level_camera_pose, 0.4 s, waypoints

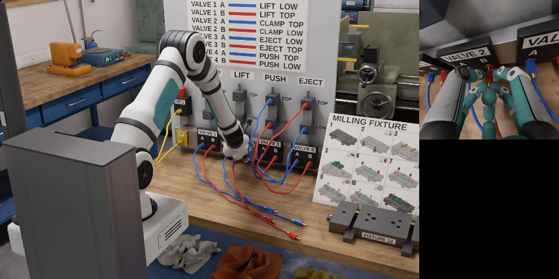R 88 734 1651, 15 66 73, 7 73 -68, 22, tips 0 -25 147, 23 -8 147, 6 9 146, 12 -17 93, -10 -2 146. Base. Camera 799, -1 38 93, 100 3 0
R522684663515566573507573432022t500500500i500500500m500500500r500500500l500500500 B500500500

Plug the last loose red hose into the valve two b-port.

R522683663515566573507573432007m490492493r500500501l510506493
